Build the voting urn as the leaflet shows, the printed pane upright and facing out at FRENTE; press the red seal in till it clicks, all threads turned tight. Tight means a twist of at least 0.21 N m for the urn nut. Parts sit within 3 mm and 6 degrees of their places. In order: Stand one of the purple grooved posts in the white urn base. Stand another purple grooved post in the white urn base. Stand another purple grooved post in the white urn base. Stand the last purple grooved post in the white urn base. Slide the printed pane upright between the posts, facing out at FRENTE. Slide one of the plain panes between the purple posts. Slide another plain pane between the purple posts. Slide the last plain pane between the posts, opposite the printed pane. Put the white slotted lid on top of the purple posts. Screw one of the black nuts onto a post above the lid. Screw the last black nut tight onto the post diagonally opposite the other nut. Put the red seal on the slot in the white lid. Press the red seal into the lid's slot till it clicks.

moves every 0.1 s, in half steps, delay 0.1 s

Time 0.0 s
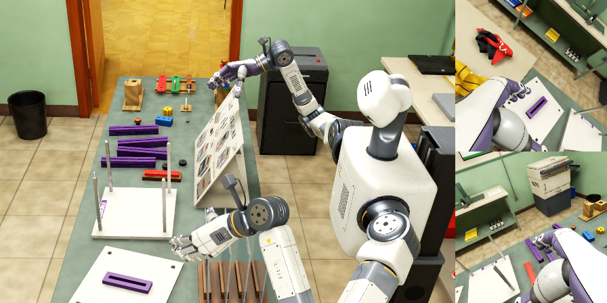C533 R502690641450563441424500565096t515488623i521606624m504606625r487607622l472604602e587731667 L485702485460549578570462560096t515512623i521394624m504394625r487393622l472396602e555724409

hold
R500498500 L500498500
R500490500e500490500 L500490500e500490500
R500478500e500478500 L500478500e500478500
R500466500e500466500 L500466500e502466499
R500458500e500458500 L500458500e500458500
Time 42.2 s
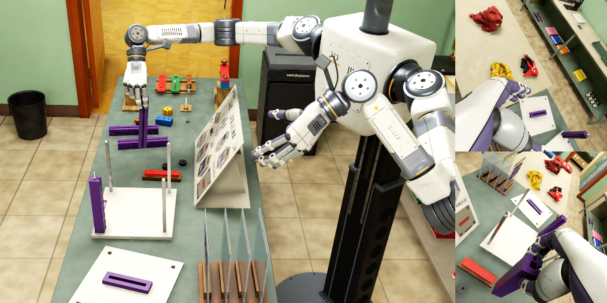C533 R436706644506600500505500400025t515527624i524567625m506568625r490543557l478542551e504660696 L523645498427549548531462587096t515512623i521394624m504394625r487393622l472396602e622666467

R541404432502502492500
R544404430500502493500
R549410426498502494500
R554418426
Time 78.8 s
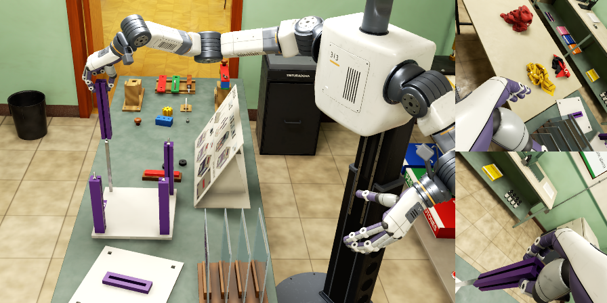C533 R408678612492598520401495488025t515526624i524567625m506566625r490543557l478542551e488663663 L572676467427549548531461587096t515512623i521394624m504394625r487393622l472396602e672695499

Rt503517495i498490497r500500499l500500499
hold
Rl501499501
hold
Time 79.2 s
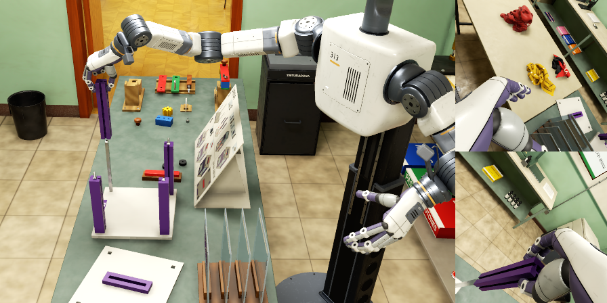C533 R409678612492598520401494488025t516526624i523567625m506565625r490543556l478542551e488663663 L572676467427549548531461587096t515512623i521394624m504394625r487393622l472396602e672695499

Ri499491498
Rl501499501
Rl501499501
Rt501517495
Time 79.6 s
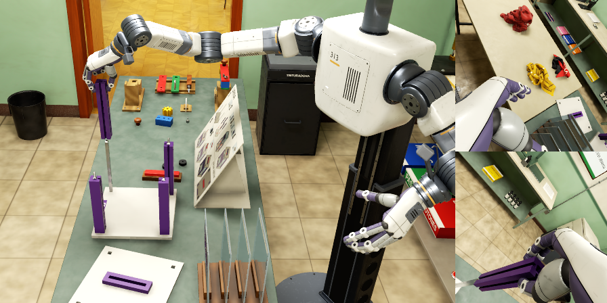C533 R409678612492598520401494488025t516526624i524567626m506565625r490543556l479541552e488663663 L572676467427549548531461587096t515512623i521394624m504394625r487393622l472396602e672695499

hold
hold
hold
hold
hold
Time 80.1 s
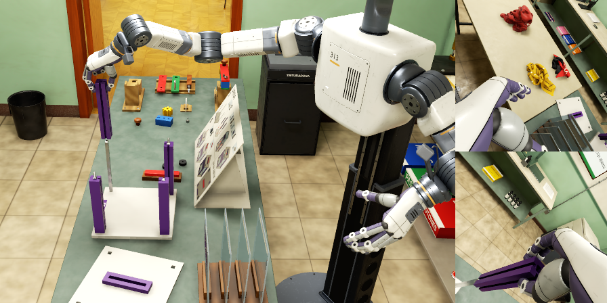C533 R409678612492598520401494488025t516526624i524567626m506565625r490543556l479540552e488663663 L572676467427549548531461587096t515512623i521394624m504394625r487393622l472396602e672695499

R501500497500498500500
R501502497
R501504497500498500500
R501502497498498501500
R501502497
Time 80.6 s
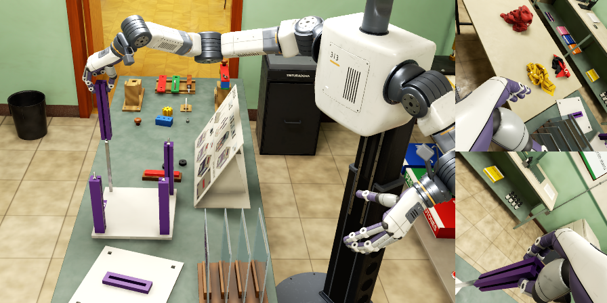C533 R409679611492598520401494487025t516526624i524567626m506565625r490543556l479540552e488663663 L572676467427549548531461587096t515512623i521394624m504394625r487393622l472396602e672695499

R501500497498498501500
R501502497500498500500
R501500497500498500500
hold
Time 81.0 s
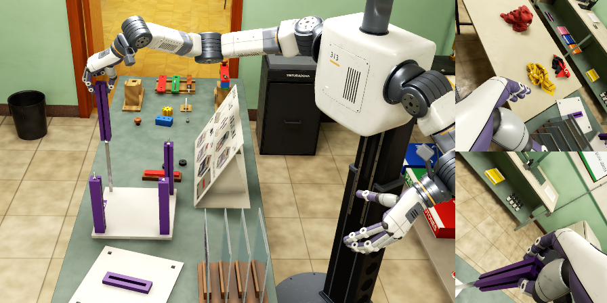C533 R409679611491598519401494486025t516526624i524567626m506565625r490543556l479540552e488664663 L572676467427549548531461587096t515512623i521394624m504394625r487393622l472396602e672695499

hold
hold
R501502502
R503506501
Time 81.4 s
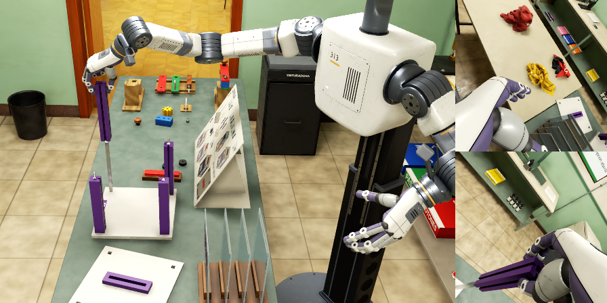C533 R409679611491598519401494485025t516526624i524567626m506565625r490543556l479540552e488664663 L572676467427549548531461587096t515512623i521394624m504394625r487393622l472396602e672695499

R501508502498500501500
R500508500
R500510500
R500510500
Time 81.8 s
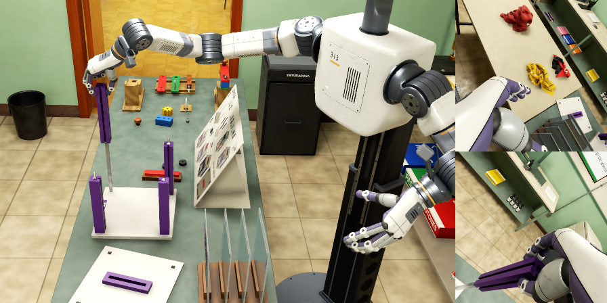C533 R409681611491598518401493485025t516526624i524567626m506565625r490543556l479540552e489665664 L572676467427549548531461587096t515512623i521394624m504394625r487393622l472396602e672695499

R501512502
R501512502499500498500
R501510502
hold
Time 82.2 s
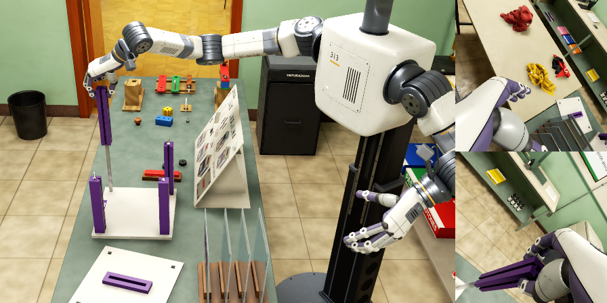C533 R409683611491598518401493485025t516526624i524567626m506565625r490543556l479540552e489666665 L572676467427549548531461587096t515512623i521394624m504394625r487393622l472396602e672695499

hold
R502498499
hold
R502506499
R501520502498500501500
R501538502
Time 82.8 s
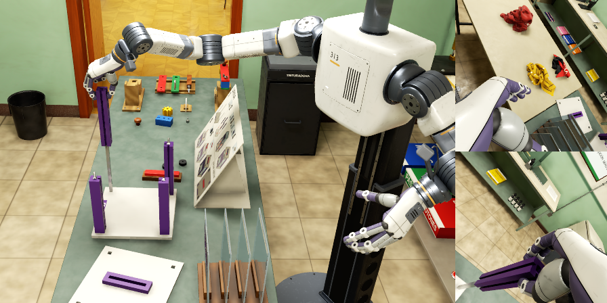C533 R409684611491598518401494485025t516526624i524567626m506565625r490543556l479540552e489666665 L572676467427549548531461587096t515512623i521394624m504394625r487393622l472396602e672695499

R501554504498500501500
R501568502498500501500
R501580502
R500584500
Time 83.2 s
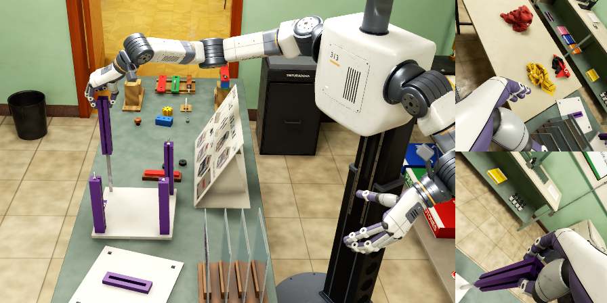C533 R409694611491598517401493486025t516526624i524567626m506565625r490543556l479540552e491670667 L572676467427549548531461587096t515512623i521394624m504394625r487393622l472396602e672695499

R500586500e513526506
R502586499e512524504
R500588500
R502586499
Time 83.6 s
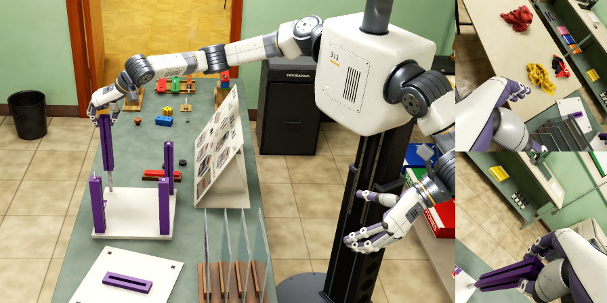C533 R409711611491598516401493486025t516526624i524567626m506565625r490543556l479540552e494676668 L572676467427549548531461587096t515512623i521394624m504394625r487393622l472396602e672695499

R500578500
R502568499
R500552500
R500534500
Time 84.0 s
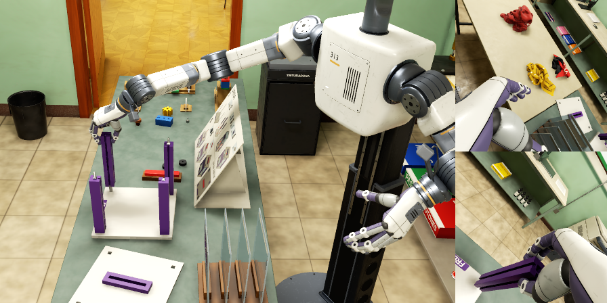C533 R409726611491598516401493486025t515526624i524567626m506565625r490543556l479540552e496681667 L572676467427549548531461587096t515512623i521394624m504394625r487393622l472396602e672695499

R500524500
R502516499
R500508500
R500502500
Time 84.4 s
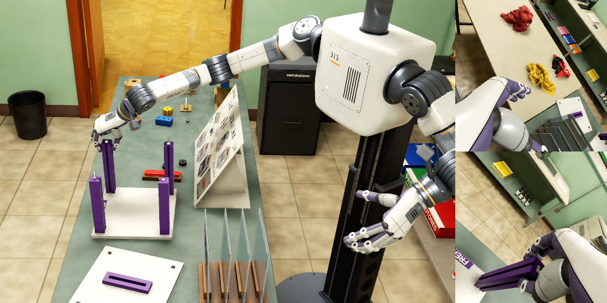C533 R409732611491598516401493486025t515526624i524567626m506565625r490543556l479540552e497683666 L572676467427549548531461587096t515512623i521394624m504394625r487393622l472396602e672695499

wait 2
Rt501509498i499495499m500496499l500499501
Rt501500500i500499500m500499500l500500501
Rt500498500i500502500m500502500l500501500
Rt500496500i500504500m500504500l500501500
Rt500492500i500510500m500511500r500499502l501500501
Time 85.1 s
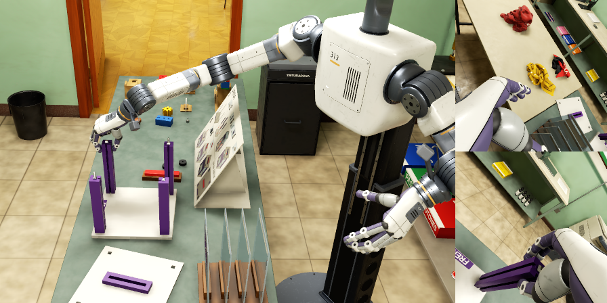C533 R409732611490598516401493486029t515524624i524568626m506567626r490543556l478540553e497683666 L573676467427549548531461587096t515512623i521394624m504394625r487393622l472396602e672695499

Rt500492500i500508500m500509500r500497503l501498503
Rt500496500i500505499r500498506l501498503
Ri500500499r500499504l501498503
Rr500500503l500500502
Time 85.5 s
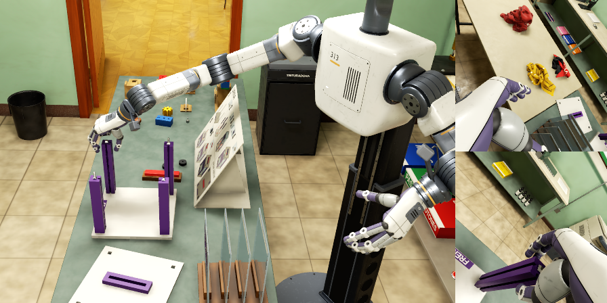C533 R409733611490598516401493486044t515517624i524576625m506576626r490540560l479538556e497683666 L573676467427549548531461587096t515512623i521394624m504394625r487393622l472396602e672695499

Rr500500502l500500502
Rr500500502
Rr500500502l500500502
Rr500500502
R500498500r500500502
R500486500r500500502l500501501
R500468500
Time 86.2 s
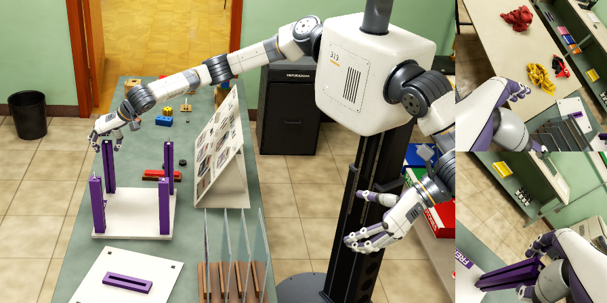C533 R409732611490598516401493486044t515518624i524576625m506576626r490540565l478538559e497683666 L573676467427549548531461587096t515512623i521394624m504394625r487393622l472396602e672695499

R500448500
R500436500
R500440500l501500500
R500456500
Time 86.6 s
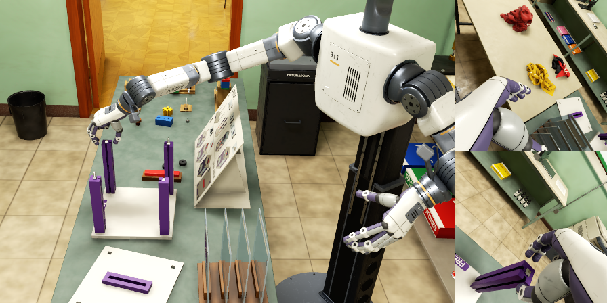C533 R409726611490598516401493486044t515518624i524576625m506576626r490540566l478539560e496681667 L572676467427549548531461587096t515512623i521394624m504394625r487393622l472396602e672695499

R500476500
hold
hold
hold
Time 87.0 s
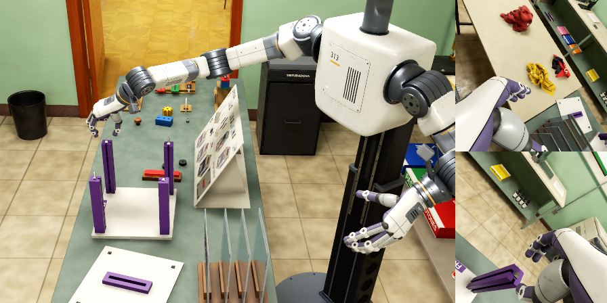C533 R409718611490598516401493486044t515518624i524576625m506576626r490540566l479539560e495679667 L573676467427549548531461587096t515512623i521394624m504394625r487393622l472396602e672695499

R518494498494500494500t500511500i500489500m500489499
R538488496487500484500t501512498i500495499m500493498r500500499l500500499e504490524
R566478494478502474500t500503500i500497500m500496500r499500500l499500500
R585472491469502465500t500502500i500496500m500496500r500500501l499500500
R601464486463504460500i500497501m500497501r500500501l500500501
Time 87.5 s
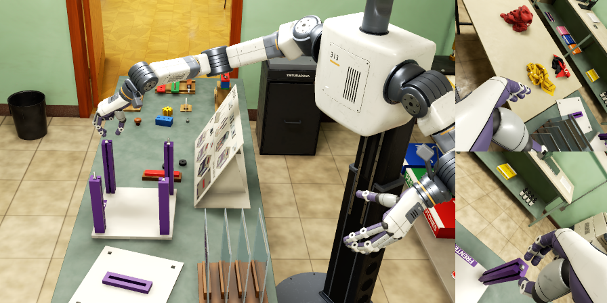C533 R416716610499600509401500486027t516527623i524570625m506569624r490540566l479539559e496678671 L572676467427549548531461587096t515512623i521394624m504394625r487393622l472396602e672695499

R605460481461504456500i500496500m500496500l501500500
R606456472461506456500t500509498i499496499m500496498r500500499
R602456466462506458500t502527491i498487496m499487495r500500497l501500497
R599452458464506461500t500506499i500497499m500497499r500500499l500500499
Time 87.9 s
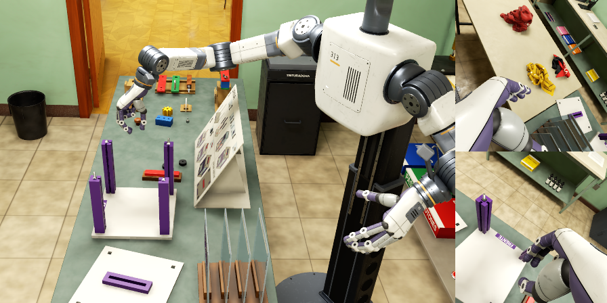C533 R437709606525595484404523486022t516528624i523566625m506565625r490540566l479539560e500677679 L573676467427549548531461587096t515512623i521394624m504394625r487393622l472396602e672695499

R596450450467506462500t501513495i499492498m500493498r500500498l500500498
R591448442469508465500t499484505i501507502m500508503r500500502l500500502
R586448431472508468500t499487504i501506502e499514484
R578450422476508475500e494514473
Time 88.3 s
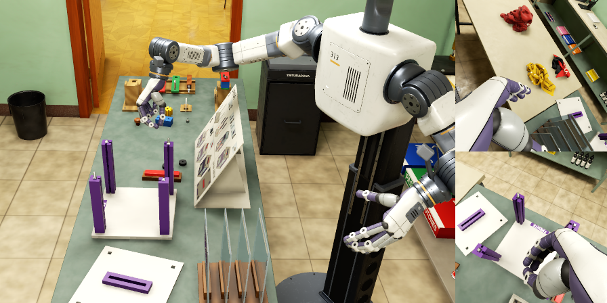C533 R456699596546581463411543483001t516542620i522558623m506558623r490540564l479539558e502679681 L573676467427549548531461587096t515512623i521394624m504394625r487393622l472396602e672695499

R573450415479508480500
R566454408483508485500
R560456402487508492500
R554462394492506498500
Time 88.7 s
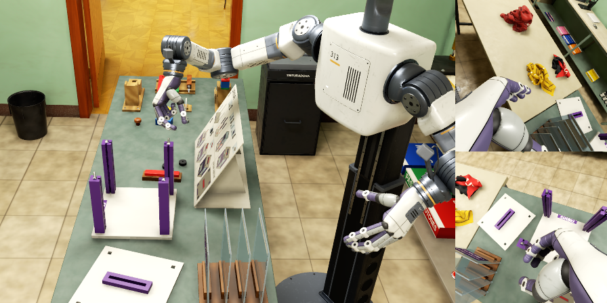C533 R471688580554568450417552481022t515528624i524565625m506565625r490540566l479539560e500682674 L573676467427549548531461587096t515512623i521394624m504394625r487393622l472396602e673695499

R551470389494506506500
R545480383499506513500
R541488381502506521500
R537502379504506528500
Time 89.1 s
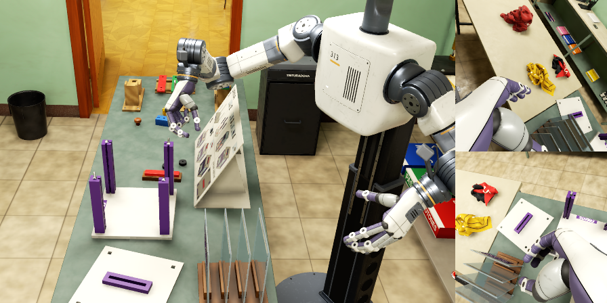C533 R480683562551566445415551483022t515528624i524565625m506566625r490540566l479539560e496684657 L572676467427549548531461587096t515512623i521394624m504394625r487393622l472396602e673695499

R535514380509506535500
R535530383512506543500
R535542387514504546500
R534558393514504550500
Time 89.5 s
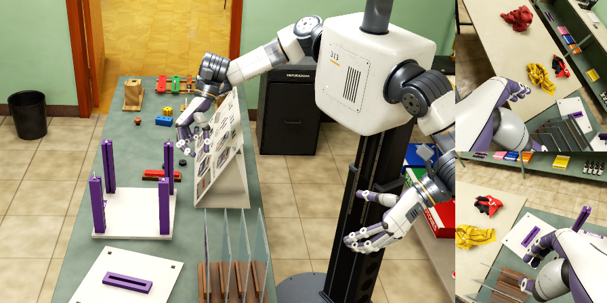C533 R487685536532579447405530489022t515528624i524565625m506566625r490540566l479539560e494683635 L572676467427549548531461587096t515512623i521394624m504394625r487393622l472396602e673695499

R534570403514502550500e523500408
R527590425513502544500e526512435
R518606447509502532500e528524459
R508614473507502517500e528536488
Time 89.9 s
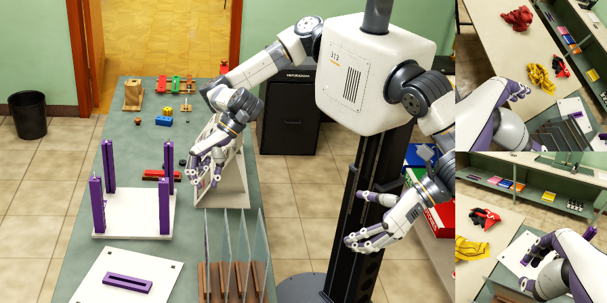C533 R492696519507589454400503491022t515528624i524565625m506566625r490540566l479539560e498684618 L573676467427549548531461587096t515512623i521394624m504394625r487393622l472396602e672695499

R503606491502500506500e525538505
R498584501
R499560503
R501532502
